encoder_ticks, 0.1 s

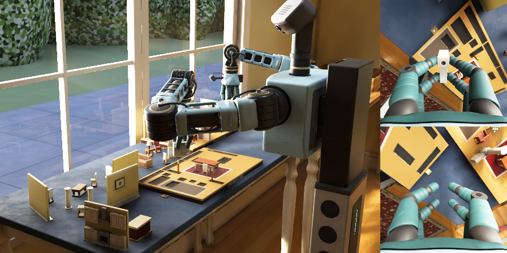R joints 94 66 -81 95 -88 102 -108, 482 -358 201, 0 0 -100, 73 -69 0, 16, tips 19 -17 131, 19 16 131, -19 16 131, -19 -17 131. L joints 81 41 -73 116 -93 103 32, 410 121 159, 1 1 -100, 76 -65 0, 15, tips 19 15 130, 19 -16 131, -19 -13 130, -19 12 130. Torso joints 650. Base. Camera -484 1483 671, 51 -81 -27, -84 -54 1
3114,2803,1126,3125,1052,3209,820,16,19,-17,131,19,16,131,-19,16,131,-19,-17,131,2965,2516,1213,3363,994,3217,2416,15,19,15,130,19,-16,131,-19,-13,130,-19,12,130,650,0,0,2048

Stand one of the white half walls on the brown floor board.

3111,2804,1125,3127,1051,3205,820,17,19,-17,131,19,16,131,-19,17,131,-19,-16,131,2988,2405,1164,3429,1010,3194,2225,0,19,6,127,19,0,124,-19,0,125,-19,0,125,653,0,0,2048
